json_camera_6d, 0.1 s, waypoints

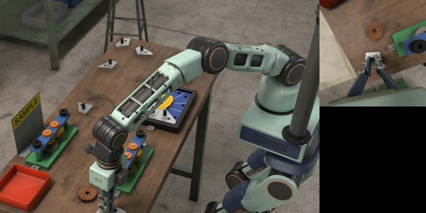R -149 280 1398, -10 76 64, 48 -53 70, 12. Base. Camera 1126, 3 -79 -62
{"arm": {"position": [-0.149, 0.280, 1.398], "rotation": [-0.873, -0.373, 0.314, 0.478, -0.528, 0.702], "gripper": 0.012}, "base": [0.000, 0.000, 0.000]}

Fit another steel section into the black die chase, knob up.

{"arm": {"position": [-0.148, 0.267, 1.389], "rotation": [-0.872, -0.379, 0.308, 0.478, -0.529, 0.701], "gripper": 0.000}, "base": [0.000, 0.000, 0.000]}
